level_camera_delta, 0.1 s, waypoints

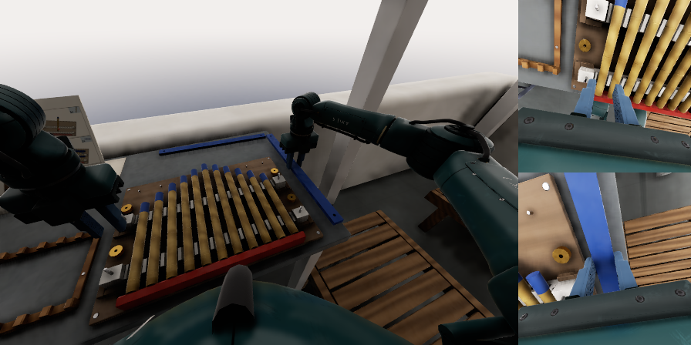R 124 389 475, -2 100 1, 94 2 34, 29. L -277 287 169, 0 100 -1, 94 0 35, 27. Base. Head -6 42. Camera 426, 0 67 74, 100 0 0

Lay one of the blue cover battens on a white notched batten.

R480450480500483500472 L500499500501500501500 B500500500 E504500
